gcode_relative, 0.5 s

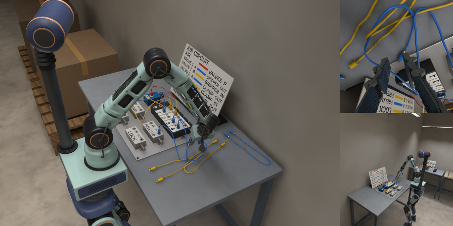R 497 -6 70, 15 51 -85, -96 29 0, 28. Base. Camera -199 -984 1161, 39 69 -61, 88 -48 1

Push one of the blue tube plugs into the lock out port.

G91 G1 X1.7 Y39.3 Z-26.9 A13.6 B-3.8 C-5.8 S37.5
